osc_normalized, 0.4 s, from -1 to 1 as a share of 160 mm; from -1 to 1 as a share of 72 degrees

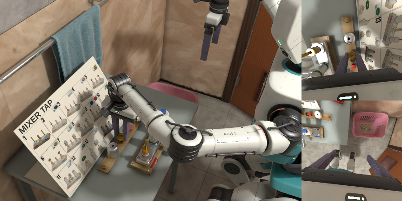R 389 -86 269, 0 0 -100, 0 -100 0, 128. L 566 315 47, 0 0 -100, 100 5 0, 28. Camera 167 950 942, 30 -66 -69, -89 -45 4

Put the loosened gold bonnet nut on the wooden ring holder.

[0.000, 0.000, 0.000, 0.000, 0.000, 0.000, -1.00, 0.004, -0.003, -0.022, 0.000, 0.000, -0.004, 1.00]
